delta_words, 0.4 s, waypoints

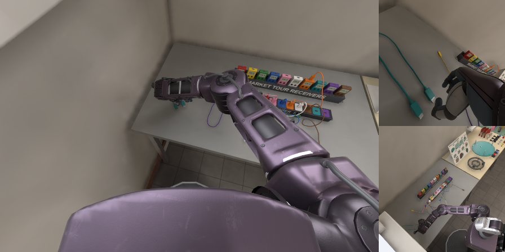R -28 597 438, 2 100 2, 73 -3 68, 16, tips 14 20 90, 14 59 92, 5 37 62, -8 34 55, -18 33 50. Base. Head 0 63. Camera 1434, 0 89 45, 100 0 0

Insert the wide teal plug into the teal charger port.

R left 4 down 27 away 11 cw 6 close 1t500500500i500500500m500500500r500500500l500500500 E501500
